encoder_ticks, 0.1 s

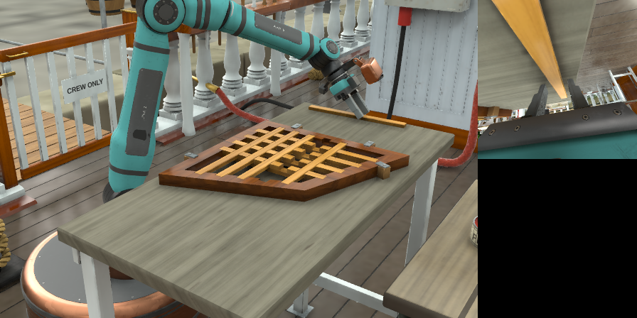R joints -34 9 104 -44 50 79, 745 319 22, 61 -23 -76, 35 94 0, 40. Camera 742 -1417 625, -20 89 -41, 98 22 -1
1661,2150,3235,1543,2614,2948,40

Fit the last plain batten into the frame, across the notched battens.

1660,2151,3240,1539,2609,2954,40
